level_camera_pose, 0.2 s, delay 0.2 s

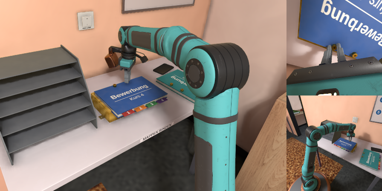R -36 545 946, 0 100 -1, -24 -1 -97, 16. Base. Camera 641, 4 56 83, 100 -8 0
R491636487500600499476499403016 B500500500

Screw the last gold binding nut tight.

R491637487501600500403501478011
